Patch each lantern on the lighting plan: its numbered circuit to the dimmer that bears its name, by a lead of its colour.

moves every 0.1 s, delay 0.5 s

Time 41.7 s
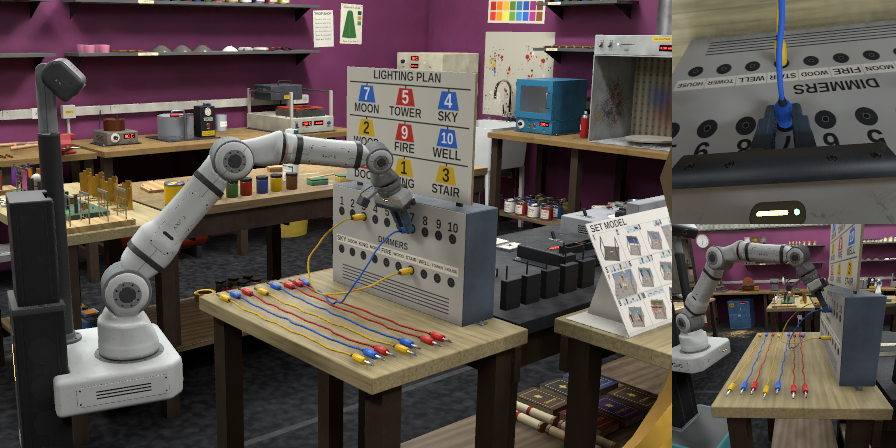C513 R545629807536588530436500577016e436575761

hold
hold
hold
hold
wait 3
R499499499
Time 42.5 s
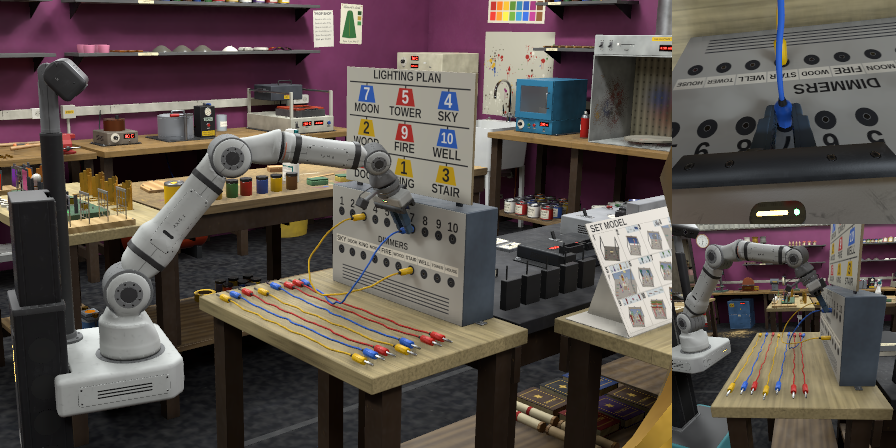C513 R545630807538587531436500577016e435574760

R497494497
R494487496
R488479496500498500500
R481472499500496500500
R471469509501492499500
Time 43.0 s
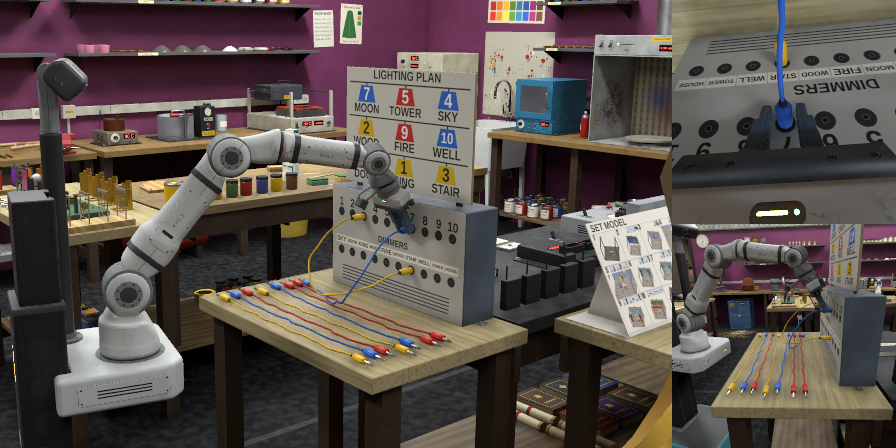C513 R545629806538587531436500577026e434574760

R462471522501488499500
R457479532501484499500
R456488538501481499500
R458500540502480499500
R459508542502480500500
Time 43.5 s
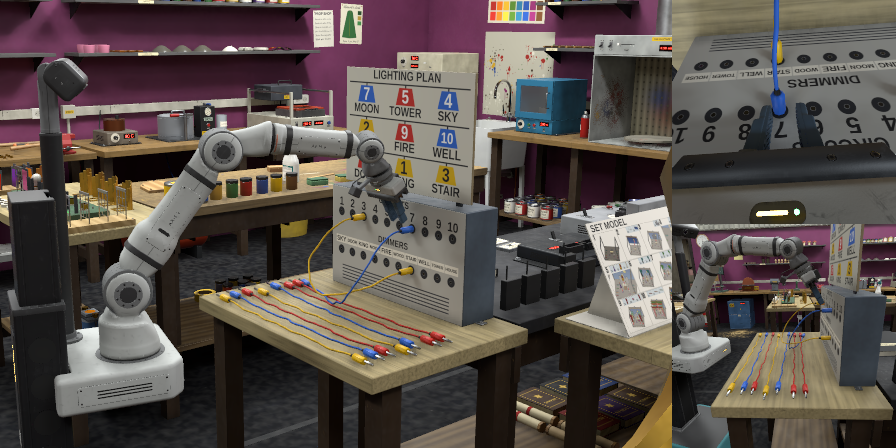C513 R537619806537587534432500573026e427568758

R460515542502480500500
R461518542502480500500
R462521541502481500500
R464523541502481500500
R465526540502481500500
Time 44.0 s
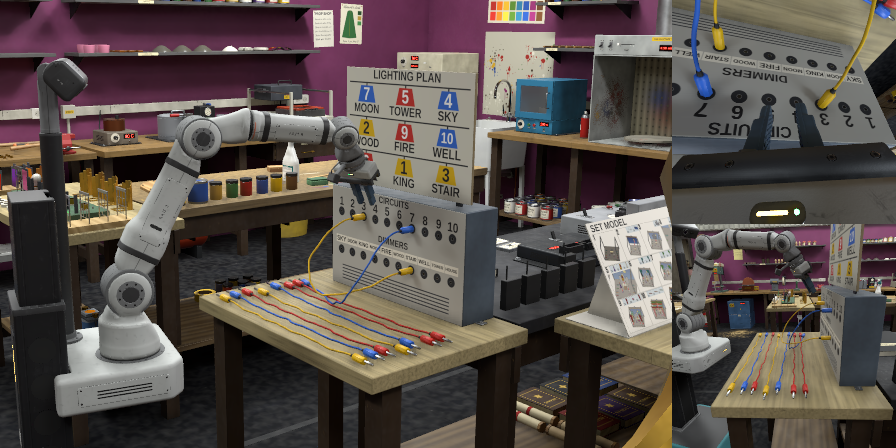C513 R515614824525585546412500548026e416562760

R466529539502481500500
R468533537502482500500
R471537534501483500500
R476543527501485500500
R482548519501488500500
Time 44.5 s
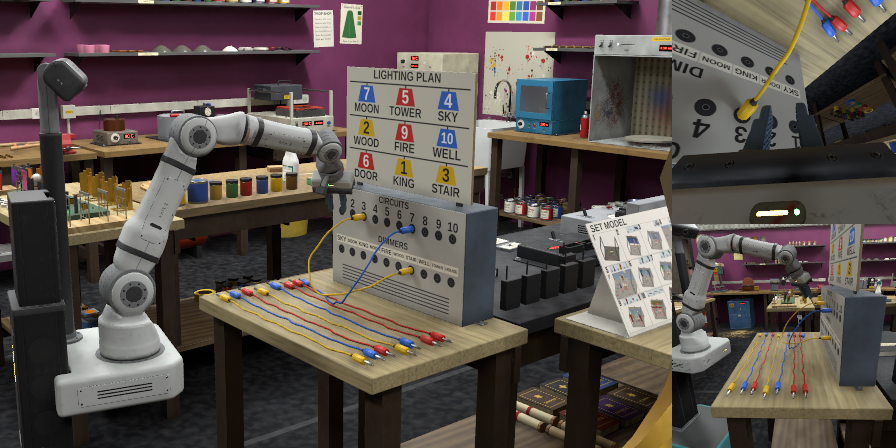C513 R495626845508583554401500515026e413562765

R489553511501491500500
R494554506501492500500
R497549502501493500500
R498541500500493500500
R499529500500494500500
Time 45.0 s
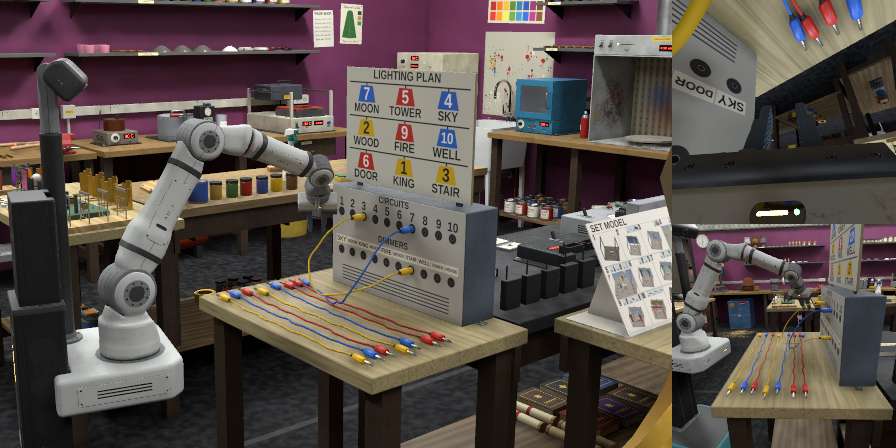C513 R481646861493582556401500487026e417567774

R500520500500495500500
R500509500
R500503499
hold
hold
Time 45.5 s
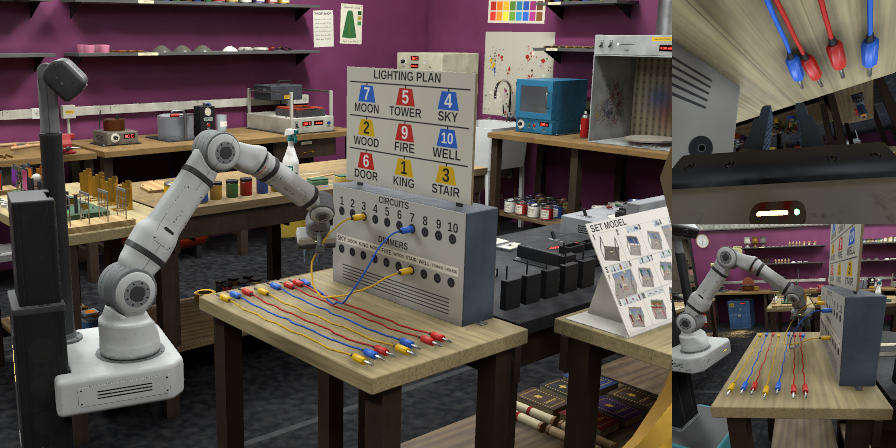C513 R480669862485582555403500474026e425575781

R500500500501501500513
R499500501502503501500
R499501500503505501500
R499502500504507501500
R499503500505509501500
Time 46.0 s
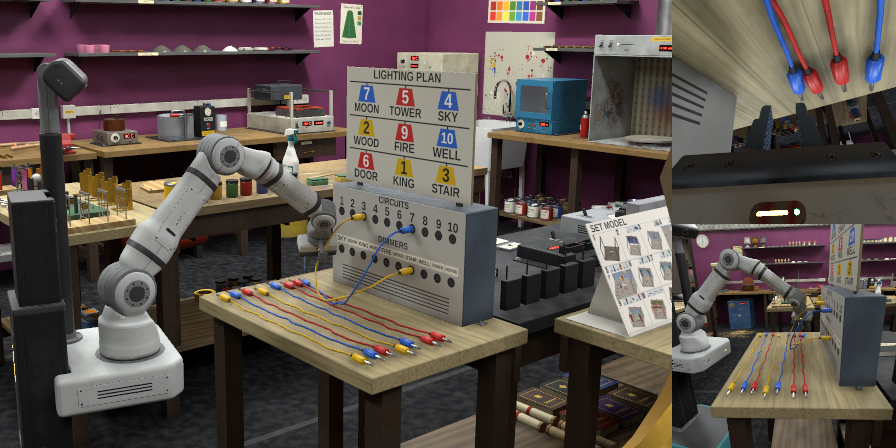C513 R480672862484582555404500472026e426576782

R499503501506511501500
R498503501507512501500
R498504500507512500500
R499507500505510500500
R499510500504507500500
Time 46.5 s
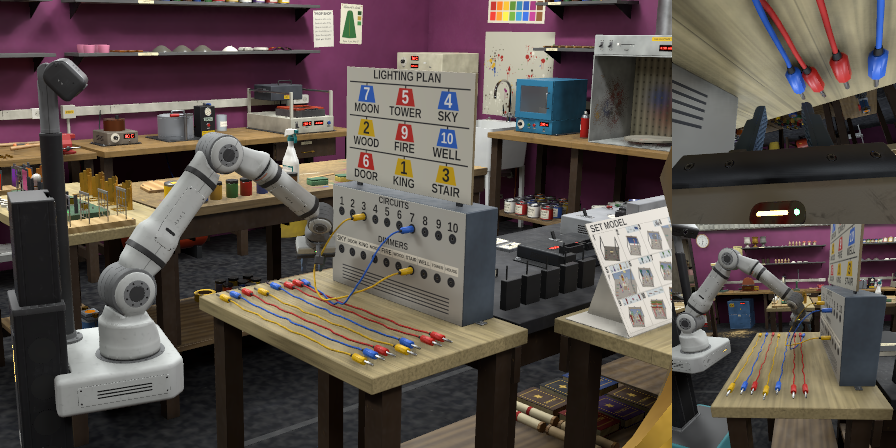C513 R479673863488578561402500482039e425575780

R499511500502504500500
R500511500
R500508500
R500505500
R497502500
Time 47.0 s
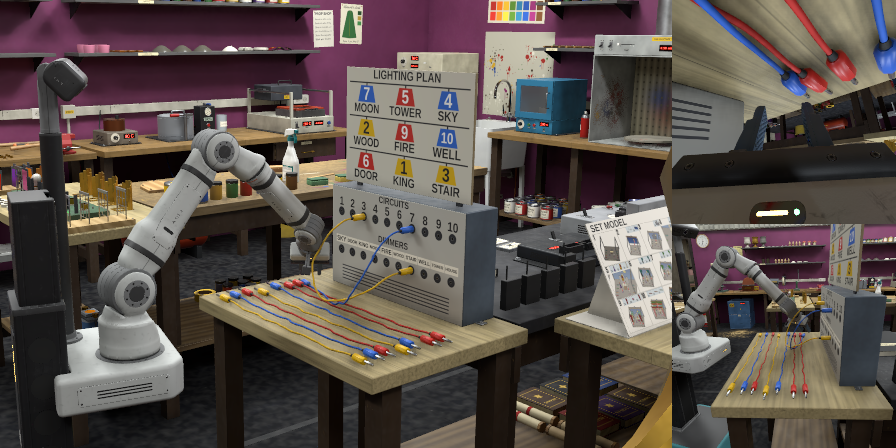C513 R479676863500571570400500500039e424573779

R493501500
R490500500
R490499500
R493501500
R498503500
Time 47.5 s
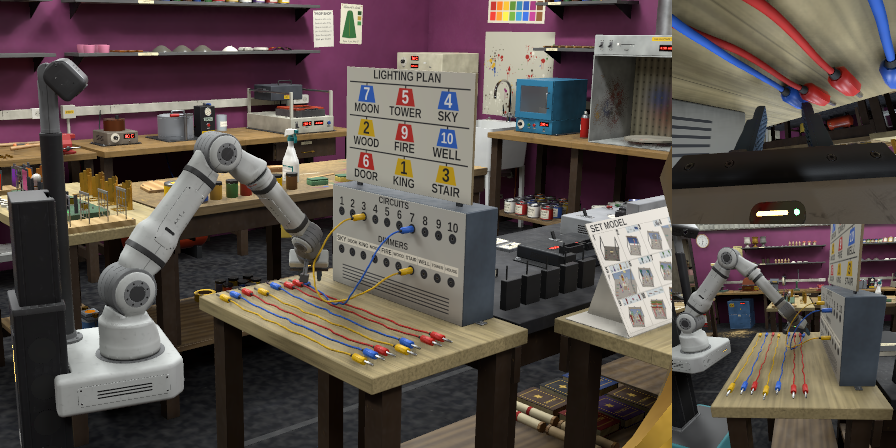C513 R478679863501571571400500501039e425574781

R502505500
R503508500
R503511499
R502508500
hold
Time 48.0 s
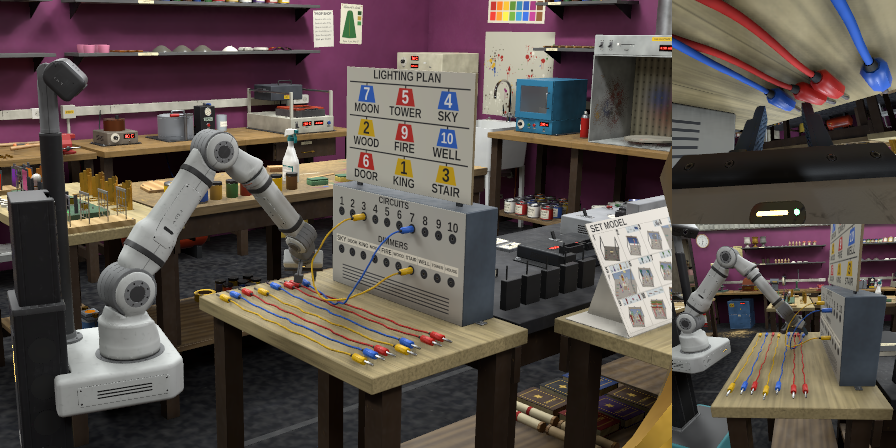C513 R475680863501571571400500501039e423573780

R500501500500500500461
R500500500
hold
hold
hold
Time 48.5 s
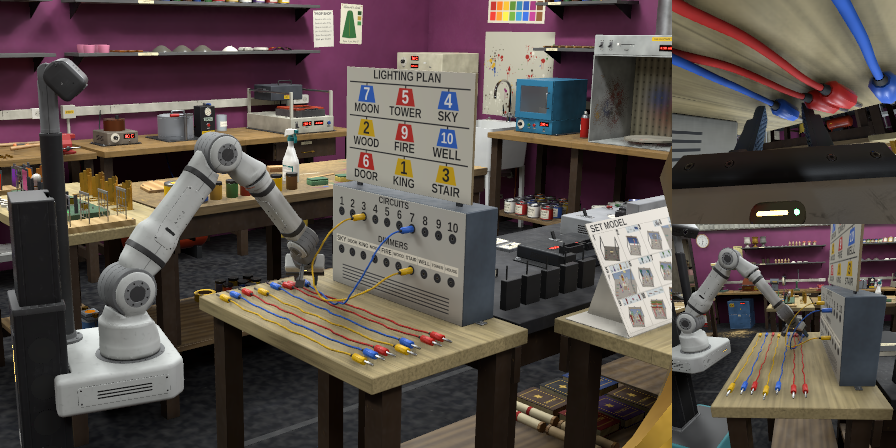C513 R476683863501571571400500501039e425575782

hold
R500499500
R500494500500502500500
R500486500500505500500
R500475500500508500500
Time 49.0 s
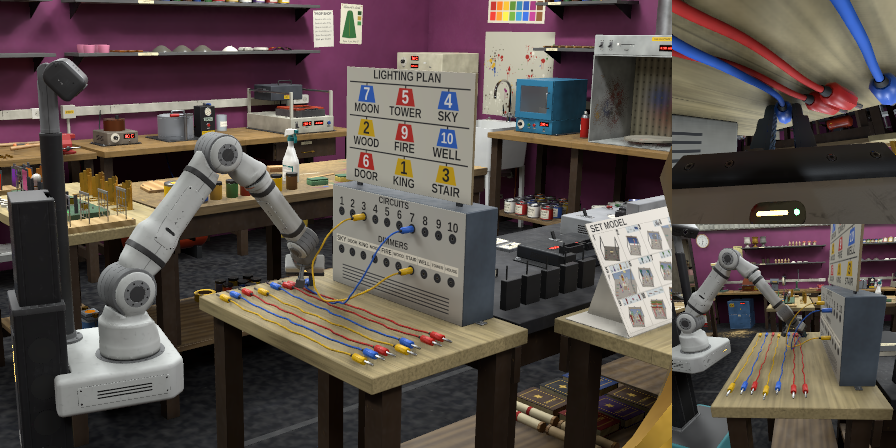C513 R476683863501571571400500501016e425575782

R501465499500510500500
R502455498500511500500
R503448497500511500500
R504444497500512500500
R506443495500512500500
R508444491500512500500
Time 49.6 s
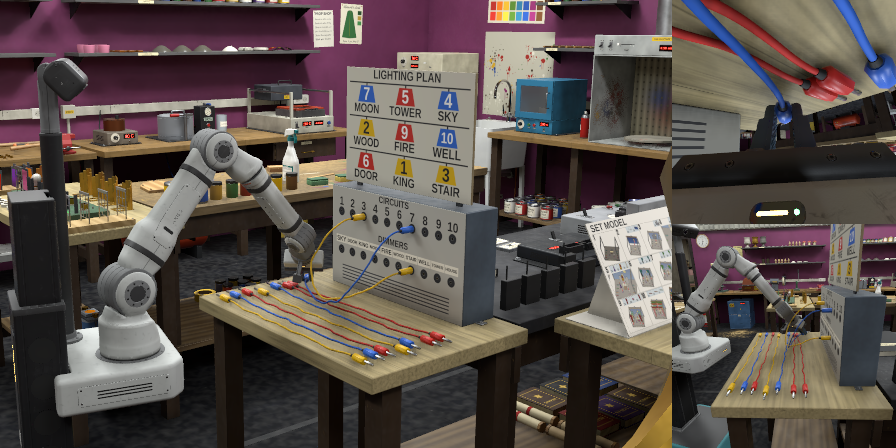C513 R476676863506571570400500509016e419570778

R512447485500513500500
R516452477500514500500
R520457469500515500500
R524463462500515500500
R526470458500515500500
